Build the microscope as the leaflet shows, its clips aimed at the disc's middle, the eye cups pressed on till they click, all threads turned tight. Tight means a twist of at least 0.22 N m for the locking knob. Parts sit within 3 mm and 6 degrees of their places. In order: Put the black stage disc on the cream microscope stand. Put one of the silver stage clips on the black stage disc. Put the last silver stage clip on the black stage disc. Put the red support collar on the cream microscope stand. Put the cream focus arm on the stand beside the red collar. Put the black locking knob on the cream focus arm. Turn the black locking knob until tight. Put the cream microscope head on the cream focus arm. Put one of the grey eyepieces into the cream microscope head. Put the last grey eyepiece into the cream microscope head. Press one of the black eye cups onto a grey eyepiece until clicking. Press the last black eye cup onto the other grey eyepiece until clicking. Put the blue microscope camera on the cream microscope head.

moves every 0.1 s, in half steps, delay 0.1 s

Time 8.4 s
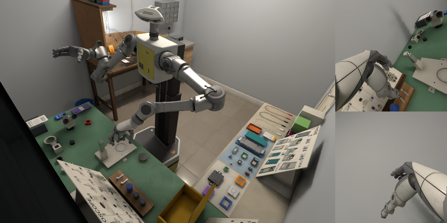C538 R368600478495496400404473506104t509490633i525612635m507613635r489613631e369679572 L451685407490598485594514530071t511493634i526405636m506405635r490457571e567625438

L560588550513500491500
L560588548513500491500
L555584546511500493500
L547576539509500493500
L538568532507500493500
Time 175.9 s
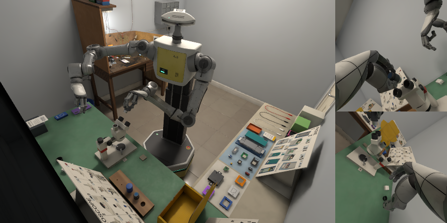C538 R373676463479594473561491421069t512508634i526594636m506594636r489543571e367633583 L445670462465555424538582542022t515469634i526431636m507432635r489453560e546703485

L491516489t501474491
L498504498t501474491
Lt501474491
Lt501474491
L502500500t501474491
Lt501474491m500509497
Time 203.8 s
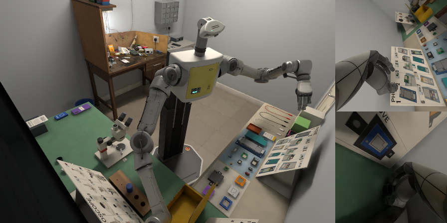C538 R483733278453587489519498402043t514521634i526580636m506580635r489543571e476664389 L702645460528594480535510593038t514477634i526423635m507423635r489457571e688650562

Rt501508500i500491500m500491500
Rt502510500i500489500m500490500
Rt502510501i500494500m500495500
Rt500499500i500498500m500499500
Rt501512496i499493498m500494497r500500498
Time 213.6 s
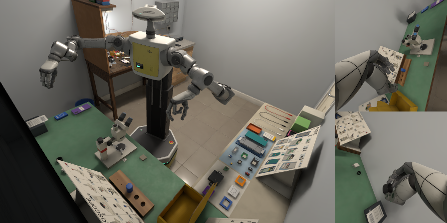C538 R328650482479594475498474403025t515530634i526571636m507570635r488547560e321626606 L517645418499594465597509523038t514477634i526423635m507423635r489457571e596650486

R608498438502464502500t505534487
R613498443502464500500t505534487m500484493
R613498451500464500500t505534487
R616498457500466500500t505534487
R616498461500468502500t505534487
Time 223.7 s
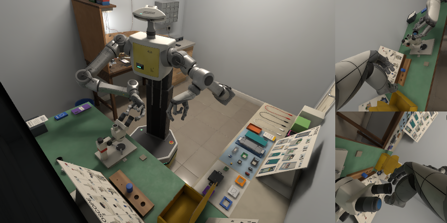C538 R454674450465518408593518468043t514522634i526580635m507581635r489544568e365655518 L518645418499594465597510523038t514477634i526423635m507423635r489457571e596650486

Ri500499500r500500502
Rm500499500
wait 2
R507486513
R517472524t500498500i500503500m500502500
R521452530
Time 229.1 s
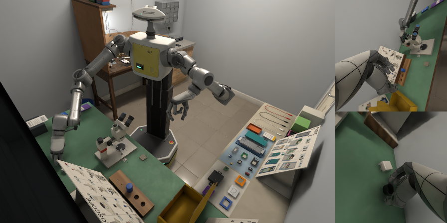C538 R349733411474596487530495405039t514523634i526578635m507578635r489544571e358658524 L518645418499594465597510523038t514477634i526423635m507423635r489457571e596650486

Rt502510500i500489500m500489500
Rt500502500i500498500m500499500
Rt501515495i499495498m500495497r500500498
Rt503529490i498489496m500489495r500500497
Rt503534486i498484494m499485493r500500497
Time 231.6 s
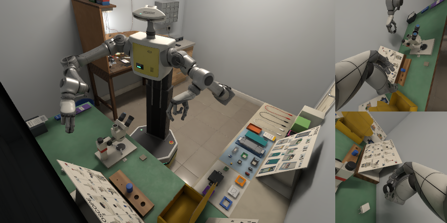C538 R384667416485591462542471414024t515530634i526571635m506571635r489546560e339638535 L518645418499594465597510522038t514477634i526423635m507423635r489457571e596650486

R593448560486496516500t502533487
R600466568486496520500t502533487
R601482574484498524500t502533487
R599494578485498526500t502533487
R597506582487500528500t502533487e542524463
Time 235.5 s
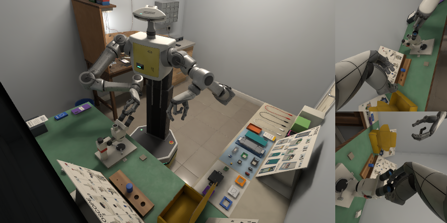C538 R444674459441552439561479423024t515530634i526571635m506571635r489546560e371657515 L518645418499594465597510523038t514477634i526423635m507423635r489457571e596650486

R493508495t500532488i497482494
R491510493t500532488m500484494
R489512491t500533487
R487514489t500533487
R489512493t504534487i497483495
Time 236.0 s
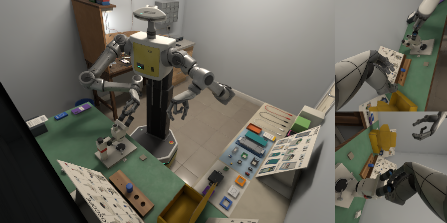C538 R443675459441552438561478424024t515530634i526570635m506570634r489546560e371657515 L518645418499594465597510522038t514477634i526423635m507423635r489457571e595650486

R492508497t504534487
R494504499t504534487
R496502500t504534487e504494496
R498500502t504534487
Rt504534487
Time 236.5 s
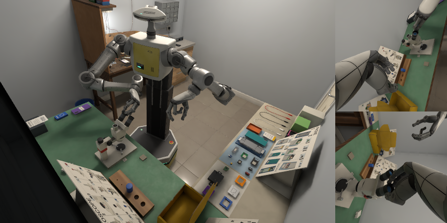C538 R443675459441552438561479424024t515530634i525571635m506571635r489546560e371657515 L518645418499594465597510522038t514477634i526423635m507423635r489457571e595650485

Rt504534487i498483494
Rt504534487
Rt504534487
R498498502500500500500t504534487
Rt504534487
Rt504534486m500484493
Rt504534486
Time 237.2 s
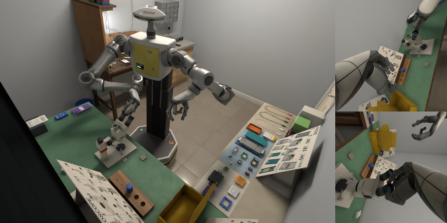C538 R443674459441552438561479424024t515530634i526571635m506571635r489546560e371657515 L518645418499594465597510523038t514477634i526423635m507423635r489457571e596650486

Rt504534486
Rt504534487
Rt504534487
Rt504534486
Rt503526491i498487496m499488495
Rt501509498i499496499m500496499
Rt500499500i500501500m501500500
Rm500501500
Ri500501500
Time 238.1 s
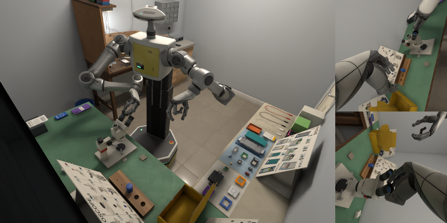C538 R443674459441552439561479424029t515527634i527572635m507573635r489546560e371657515 L518645418499594465597510523038t514477634i526423635m507423635r489457571e596650486

Rt500500499m500501500
R498498504t500498500i500503500m500503500
Rt499494500i500507500m500507500r500499503
Rt499494500i499508500m500507500r500499506
Rt499496500i499504500m500504500r500499506
Rt500499500r500499506
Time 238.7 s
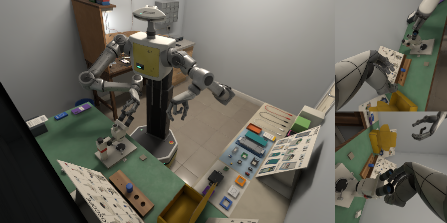C538 R443674459441552439561479424042t514522634i526580635m507580635r489545565e371657515 L518645418499594465597510522038t514477634i526423635m507423635r489457571e596650486

Ri500499500m500499500r500499505
Rr500499504
hold
hold
R507486513 L487514491t499503500i500496500m500496500
R514470521500502500500 L472530479500502500500t499504500i500495500m500495500
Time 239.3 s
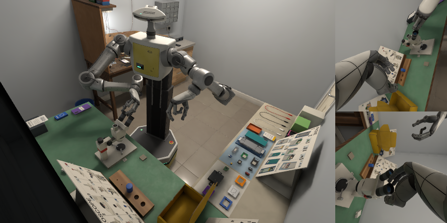C538 R443674459441552439561479423041t514522634i526579635m507579635r489544571e372657514 L518646417499594465597510523038t514477634i526422635m507422635r489457571e595650485

R504456516502502496500 L458548466500504500500
R482446504505500493500 L447562455498506500500
R445444480509498489500e441464516 L438572448498506498500
R415448459510498485500e409452534 L431578443498506498500
R402450448510498483500e402450547 L429580441498506500500
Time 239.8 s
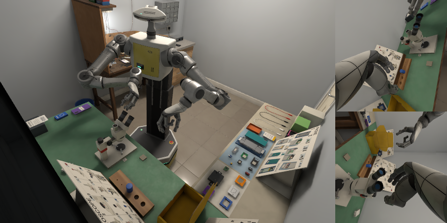C538 R438662458445559441560479423041t514522634i526579635m507579635r489544571e362650517 L505662405498594466598508518047t513481634i526418635m507418635r489457571e584658477

R400452449512498481500e407452554 L429580443498506500500
R396458453512496481500e414456564 L433580443498506500500
R391468460514496478500e417462573 L433580443496506500500
R387492474515496474500e421474587 L431580443496506500500
R386520492515496472500e428488596 L429580443498506498500
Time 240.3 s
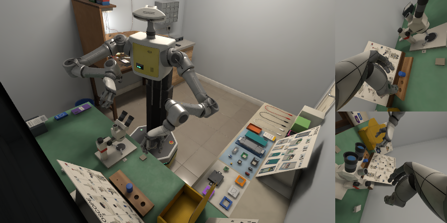C538 R410653446458575449558479421041t514522634i526579635m507579635r489544571e339638535 L486685389496594466599508512047t513481634i526418635m507418635r489457571e564667468

R397550517515496474500 L429580441498506498500
R413572536515498474500 L431580441496506498500
R433584548514498476500 L438576446496504500500
R446590554514496480500 L445566454496504500500
R453586553512498483500 L458548464496504500500
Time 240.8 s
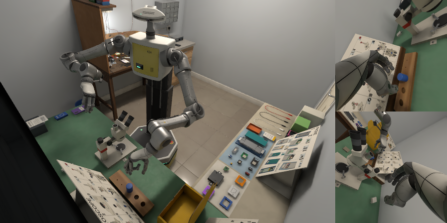C538 R388671453479589460555477420041t514522634i526579635m507579635r489544571e327643562 L468707373496594466599507507047t513481634i526418635m507418635r489457571e542670460

R459578551510498485500 L471532475
R470560539509498487500 L485518488
R479542526507500491500 L491508495498500500500
R489522513504500496500 L498502498
L500500500
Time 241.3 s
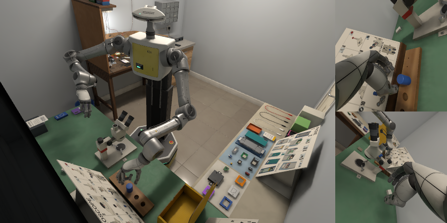C538 R379688464490594467553477419041t514522634i526579635m507579635r489544571e325646576 L461714368495594465600507505047t513481634i526418635m507418635r489457571e535670458

L502500502500500500500
hold
hold
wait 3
R504498502 L500496502
hold
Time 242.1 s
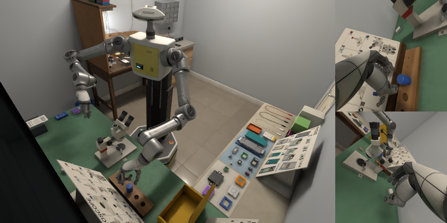C538 R379688464490594467553477419041t514522634i526579635m507579635r489544571e325646576 L462714368495594465600507505047t513481634i526418635m507418635r489457571e535670458

hold
hold
L500514502
L500532502
L500536504
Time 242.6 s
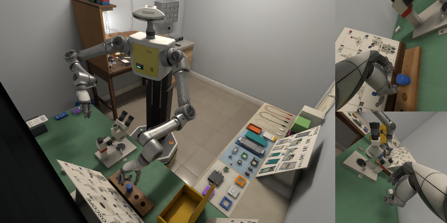C538 R380688464490594467553477419041t514522634i526579635m507579635r489544571e325646576 L461717368495594465600507505047t513481634i526418635m507418635r489457571e534671459

L500532504
L500530504500502498500
L502528502
L500514502500500500500
hold
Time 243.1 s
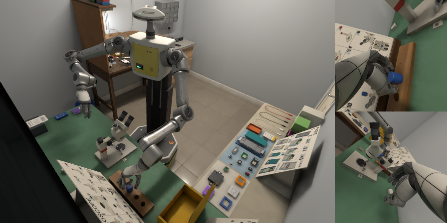C538 R380688464490594467553477419041t514522634i526579635m507579635r489544571e325646576 L462725368496594466600506505047t513481634i526418635m507418635r489457571e531672460

L500498504
Lt500497500i500501500m500502500
Lt501494500i500505500m500505500
Lt502491500i500508500m500508500
Lt502489500i500510500m500510500
Lt502490500i500511500m500511500
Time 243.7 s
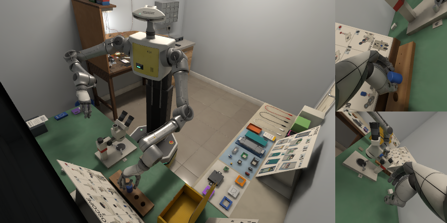C538 R380688464490594467553477419041t514522634i526579635m507579635r489544571e325646576 L461725368495594466600506505030t515472634i526425635m507425635r489457571e531672460

Lt500499499i499500500m500501499
Lt501488496i499503498m499504497r500500498
Lt502477492i498507497m499509495r500500497
Lt502474491i499511496m499512495r500500497
Lt502475492i499513497m500514496r500500497
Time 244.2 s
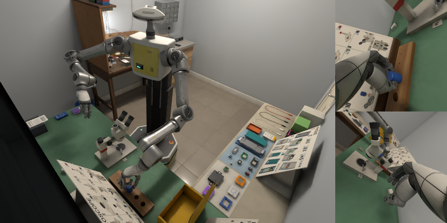C538 R380688464490594467553477419041t514522634i526579635m507579635r489544571e325646576 L462726368496594466600506505026t515469633i525427635m506427635r489457569e531672460

L500496502t502476492m500514495r500500497
Lt502476492r500500497
Lt502475492r500500497
L500494502t502475492r500499497
L500478502t502475491r500499497
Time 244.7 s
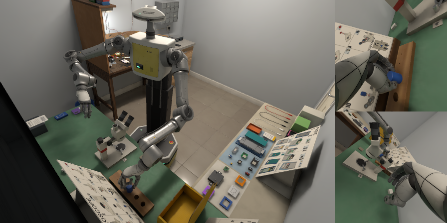C538 R380688464490594467553477419041t514522634i526579635m507579635r489544571e325646576 L461725368495594466600506505026t515470634i526428635m507427635r489456564e531672460

L500458504t502475491
L498440514498502502500t502475491r500499498
L491428529498506502500t502475491
L482424552498512502500t501475492r500499499
L473422569498516502500t501475492r500498499
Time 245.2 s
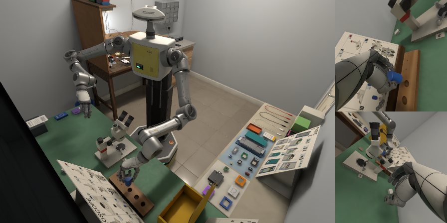C538 R380688464491594467553477419041t514522634i526579635m507579635r489544571e325646576 L459710374493593464600508500026t515469633i526428635m507427635r489455561e538671460

L468420580498518504500t501475491
L469418582498518504500t501475491
L467420582500518504500t501475491
L467422582500518502500t501475491e502494496
L465424584500520502500t501475491
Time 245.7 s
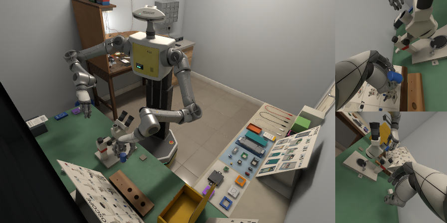C538 R380688464491594467553477419041t514522634i526579635m507579635r489544571e325646576 L451690393485592464598510485026t515469633i526428635m507427635r489453560e544670461

L463426586500520500500t501475491
R500498502 L463426586502520498500t501475492
L463428586502520498500t501475492
L461430589504520498500t501475491
L461432589504520496500t501475491
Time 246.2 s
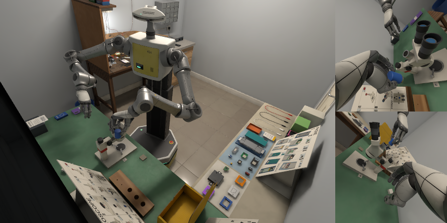C538 R380688464490594467553477419041t514522634i526579635m507579635r489544571e325646575 L440669419479592467594509466026t515469634i526428635m507427635r489453560e542665457

L465440584504518496500t501475491
L470452574504516496500t501475491
L478486555504512498500t501475491
L486520534504508498500t501475491
L494536517t501475492
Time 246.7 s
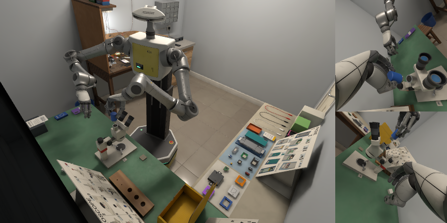C538 R380688464491594467553477419041t514522634i526579635m507579635r489544571e325646575 L433662435479593471589506455026t515469633i526428635m507427635r489453560e536662454

L500534504t501475492
L502522502t501475491
Lt501475491
L502500504t501475491
Lt501475491
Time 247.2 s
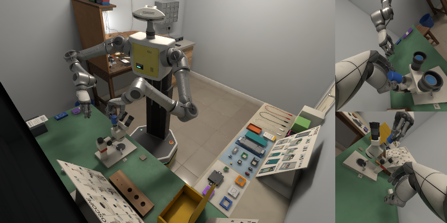C538 R380688464491594467553477419041t514522634i526579635m507579635r489544571e325646575 L433667436479594472589506455026t515469633i526428635m507427635r489453560e537665456

Lt501475491
Lt501475492
Lt501476492
Lt501476492
L500498502t501475491
L500502498502500496500t500475491
L500504496503500492500t500475491
L500506498503500494500t500476492
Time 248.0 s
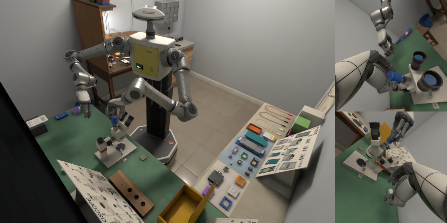C538 R380688464490594467553477419041t514522634i526579635m507579635r489544571e325646576 L432668435481594473589505455026t515469633i526428635m507427635r489453560e536664455

L500508502t500476492
L502510504t500476492
L502510504t500475491e497512506
L502508502t500475492e495512507
L502508500t500476492
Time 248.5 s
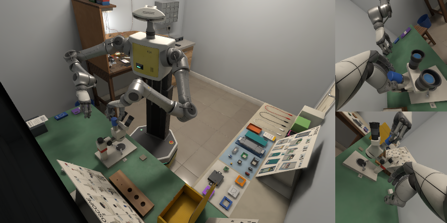C538 R380688464490594467553477419041t514522634i526579635m507579635r489544571e325646576 L432671435483595474589504455026t515469633i526428635m507427635r489453560e535665455

L502510502t500476492
L502510502t500475491m500513495
L502508502t500475491
Lt500475492
Lt500475491
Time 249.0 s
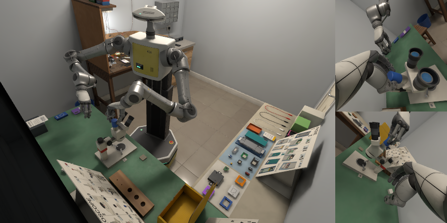C538 R380688464490594467553477419041t514522634i526579635m507579635r489544571e325646576 L432673435483595474589504455026t515469634i526428635m508427635r489453560e535667457

Lt500475491
Lt500475491
Lt500486496i499507498m499507498
Lt500499500i500501500m500501500
Lt500501500i500499500m500499500
hold
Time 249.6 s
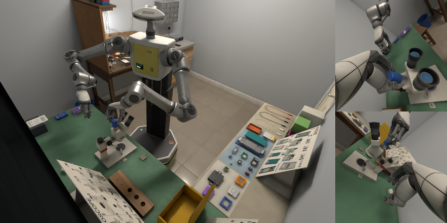C538 R380688464491594467553477419041t514522634i526579635m507579635r489544571e325646575 L432674435483595474589504455029t515472634i526427635m507426635r489453560e535667457

Li500499500m500499500
Lt500500499i500499500m500499500
Lt499504500i500495500m500495500
Lt499508500i500493500m500494500r500502505
Li499495500r500503507
Lt499503500r500503507
Lr500501506
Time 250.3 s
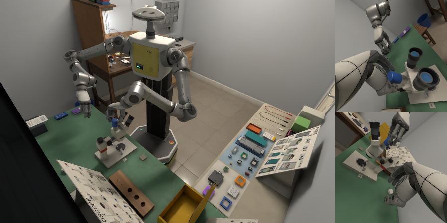C538 R380688464491594467553477419041t514522634i526579635m507579635r489544571e325646576 L432674435483595474589504455043t514479634i526420635m507420635r489456566e535667457

hold
Lr500500503
hold
hold
L502480502
L504460502
